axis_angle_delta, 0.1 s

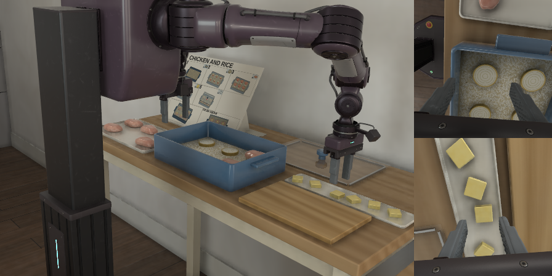R 470 -394 62, 0 0 -100, -100 8 0, 44. L 324 130 143, 0 -1 -100, 100 2 0, 76. Base. Camera -621 -1003 560, 66 68 -31, 73 -69 2

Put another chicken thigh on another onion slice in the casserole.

right position: 0.0 0.0 0.0
left position: -0.1 5.0 0.1; rotation: 0.97 0.23 -0.02 0.3
base: 0.0 0.0 0.0
